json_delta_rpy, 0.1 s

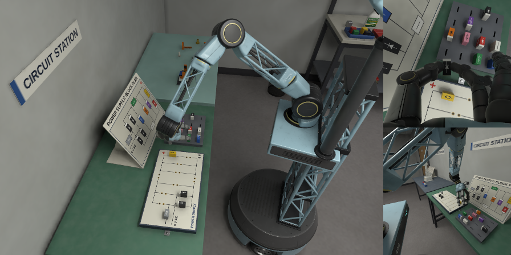R 678 232 96, 24 -55 -80, -90 -44 3, 11, tips 0 -19 174, 30 101 174, 0 15 177, -30 101 174. Camera 243 1141 1127, 23 -68 -70, -94 -35 2

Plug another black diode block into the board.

{"arm": {"position": {"x": -7.9, "y": 13.8, "z": -0.2}, "rotation": {"roll": 0.1, "pitch": 0.3, "yaw": 4.0}, "grip": 0.00}}
